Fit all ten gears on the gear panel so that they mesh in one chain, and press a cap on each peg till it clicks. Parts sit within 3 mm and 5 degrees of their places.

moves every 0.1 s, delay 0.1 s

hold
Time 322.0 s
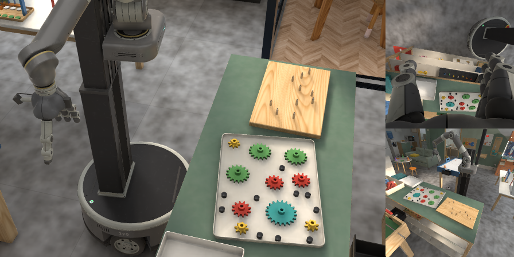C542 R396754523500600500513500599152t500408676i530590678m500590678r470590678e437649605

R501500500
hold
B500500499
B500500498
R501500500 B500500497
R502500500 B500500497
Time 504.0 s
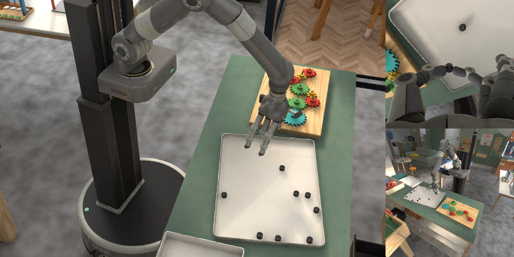C542 R574810589498600497436496423012t500481658i530609669m500516660r470609669e505673599

R515500553e513502521
R515501553e514504523
R515502553e514506523
R515504551
R514506549
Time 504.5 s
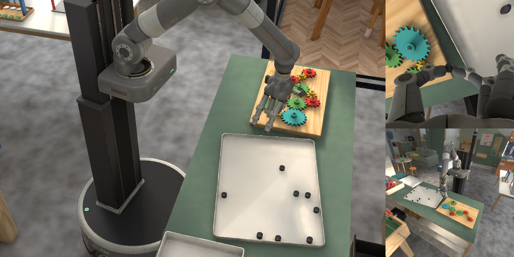C542 R582811618497600497436496423012t500481658i530609669m500516660r470609669e513676612

R512510542
R509513532
R506515518
R502515507
R501510502
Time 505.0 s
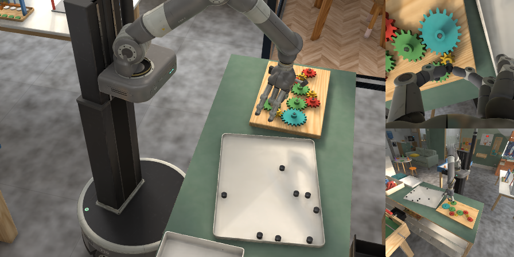C542 R588818635497600497436495423012t500481658i530608669m500516660r470609669e520682619

hold
hold
R499500500
hold
hold
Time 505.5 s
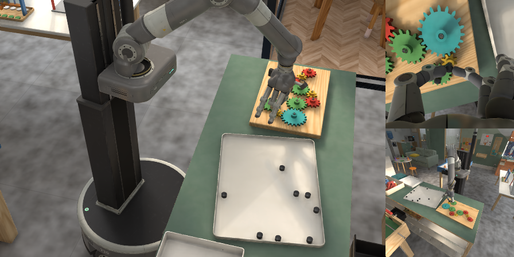C542 R588820636498600497436496423012t500481658i530608669m500516660r470609669e520682619

hold
R500501499
R499503499
R499504499
R499504500
R500505500
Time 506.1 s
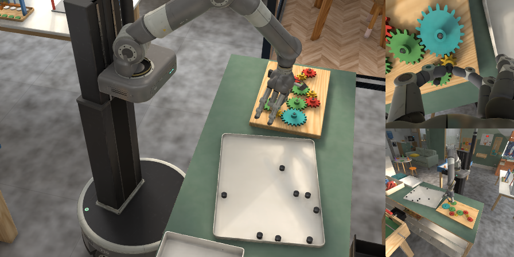C542 R587821635498600497436496423012t500481658i530608669m500516660r470609669e521683619

R500505500
R500505500
R500505500
R500505499
R500507499
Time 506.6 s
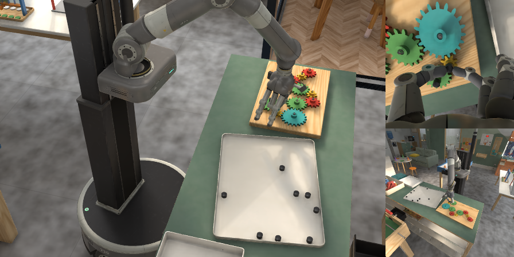C542 R587823635498600497436496423012t500481657i530608669m500516660r470609669e522684620

R500508499i500499501m500494498r500499501
R500500500t500503500i500497502r500497502
Ri500495503r500495503
hold
Ri500496502m500493497r500496502
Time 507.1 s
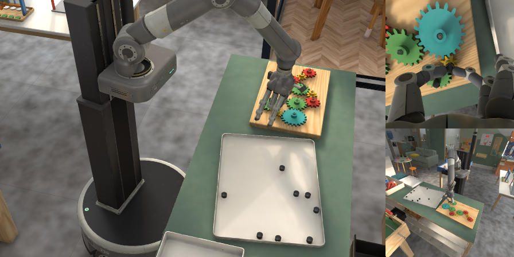C542 R587823635498600497436496423012t500481658i530604671m500516660r470604672e522684620

Rt500502499i500499501m500494497r500499500
Ri500502499r500502499
Rm500495498
R500500499t500501500i500500499m500498499r500501500
R500499499t500499500i500498501m500501500r500498501
Rt500498500m500502500
Rt500497500m500503500
Rm500503500
Ri500505497r500505497
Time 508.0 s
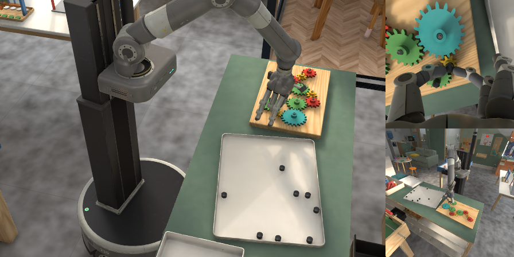C542 R587823635498600497436496423016t500479658i530603672m500518660r470603672e522684620

R500499500i500513492r500513492
R500495500i500515490r500515490
R500488500i500514490r500514490
R500482493500499500500i500510492r500510492
R500478484500498500500i500507494
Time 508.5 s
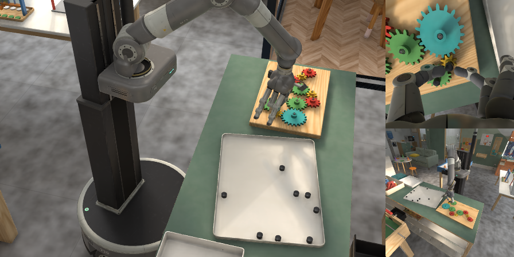C542 R587819635498600497437496423018t500478658i530619662m500520660r470619662e519681619

R501481469500497500500r500504497
R502486456500496500500r500502498
R502492448501495501500i500501499
R502495446501495501500e494503470
R502498446500495500500r500501499e495505471
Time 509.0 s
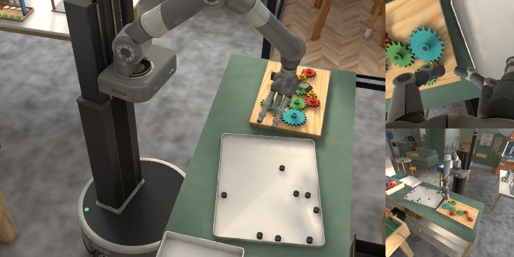C542 R588811613498600497443496418018t500478658i530624657m500520660r470624658e514678607

R502499446500495500500e496506474
R502500446500495500500e496508475
R502501446499495500500e496509475
R502500446499495500500
R503500446500495500500
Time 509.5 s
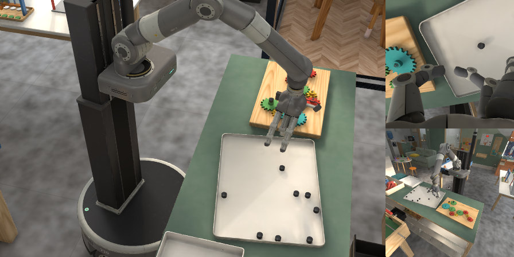C542 R589811584498600497451496413018t500478658i530624657m500520660r470624657e512683593

R503500446500495500500
R502501446500495500500
R502502446500496499500
R502504446499496499500
R502508448499495500500
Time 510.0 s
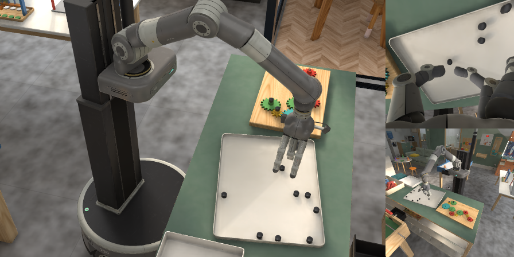C542 R590812554498600497459497409018t500478658i530624657m500520660r470624657e511692580

R502513452500495500500e501528477
R502518460500496500500e502530479
R501522470
R501521483499499499500
R500518492499499499500
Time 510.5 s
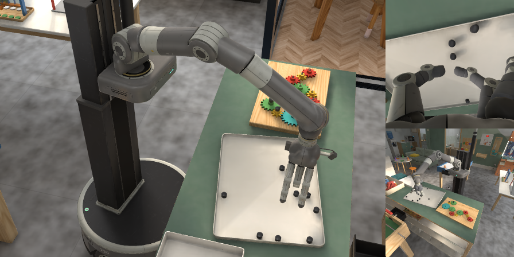C542 R591821532498600497466497406018t500478658i530624657m500520660r470624657e513707571

R500511497
R500505500
R501501501
hold
hold
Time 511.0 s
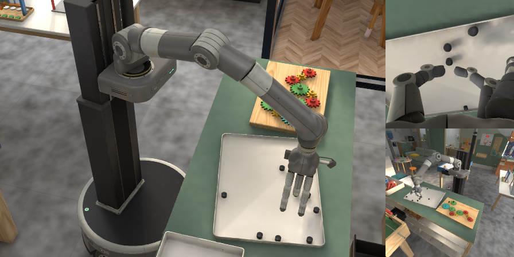C542 R591825531499600497467496406018t500478658i530624657m500520660r470624657e514709571

R500505500
R500511500
R500515500
R500515500
R500513500
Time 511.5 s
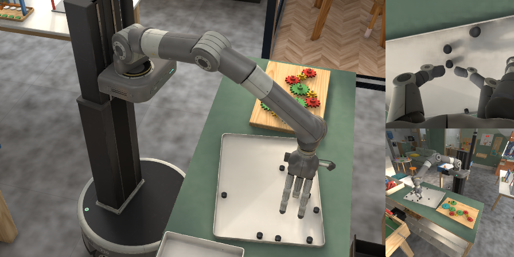C542 R591830531499600497467496406018t500478658i530624657m500520660r470624657e515713570

R500508500
R500504500
hold
R500500500
hold
Rt500504500m500496500
R500500500t500505500m500495500
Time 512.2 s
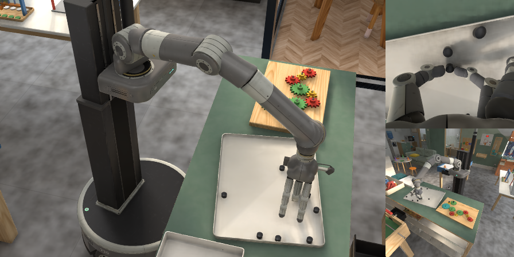C542 R591833531499600496467496406018t500478658i530624657m500520660r470624657e515714570

R500501500
Rt500504500m500495500
R500502500t500500499m500498499
Rt500501498i500496503m500495497r500496504
Ri500494505r500493506
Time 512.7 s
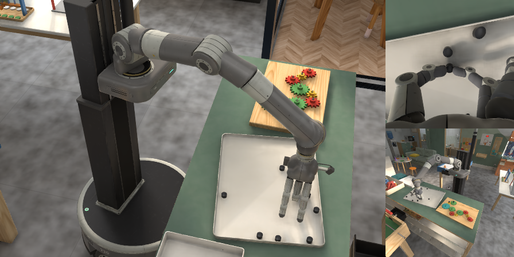C542 R591833531499600496467496406012t500481658i530624657m500516660r470624657e515714570

Ri500494505
Rt500502499i500495504r500494505
R500500501i500494505r500493505
R500495501i500494505r500493505
R500487500i500494504r500495503
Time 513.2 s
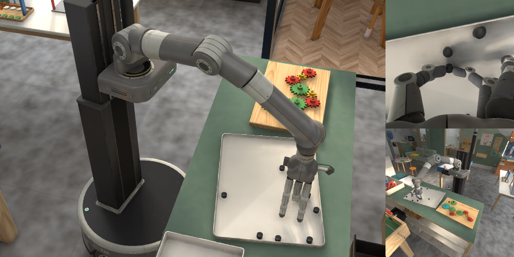C542 R591833531499600496467496406012t500481657i530615665m500516660r470613666e515714570

R500476501i500493504r500496503
R500468506i500495503r500496502
R502464519
R504464532e495470514
R505472543e497472517
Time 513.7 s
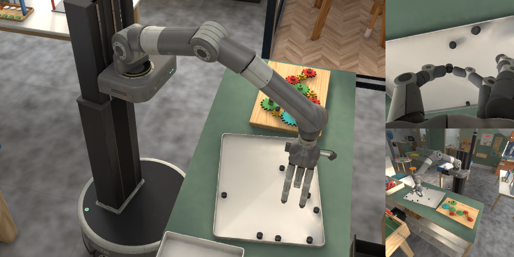C542 R592816539499600496467496406012t500481657i530608669m500516660r470608669e512700575

R506482549e501476521
R507491553e504481522
R507495555e505486522
R506498555
R507499554
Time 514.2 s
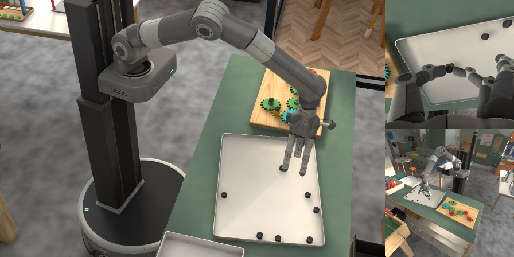C542 R596810567499600496467496406012t500481657i530608669m500516660r470608669e514690587

R507500554
R507500554
R507500554
R506500554e508497521
R506501554e508499521
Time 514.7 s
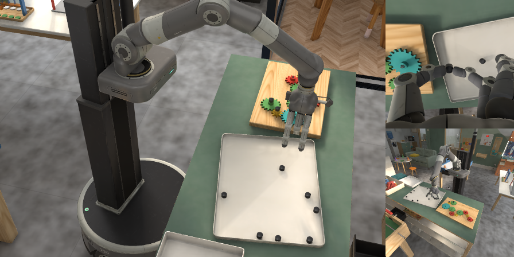C542 R600810597499600496467496406012t500481657i530608669m500516660r470608669e518687600

R506502554e509501523
R506504552e510503523
R506507549
R505511540
R504514530
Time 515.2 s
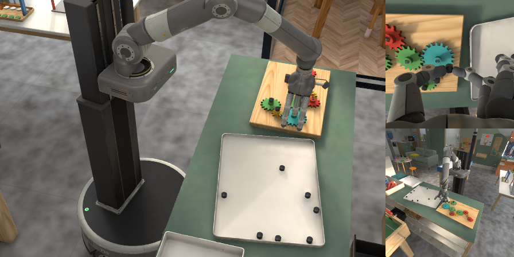C542 R603814624498600496467496406012t500481657i530608669m500516660r470608669e524689613

R502515516
R501514507
R500509502
hold
R500500500
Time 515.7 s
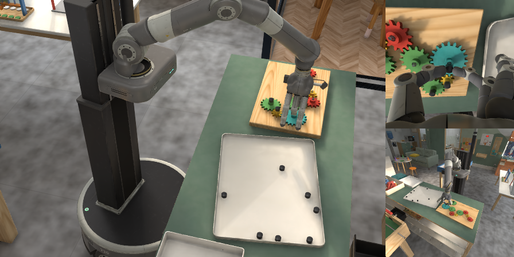C542 R604820629499600496467496406012t500481657i530608669m500516660r470608669e527692615

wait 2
R500501499
R501503499
R501504499
R500505500
R499505500
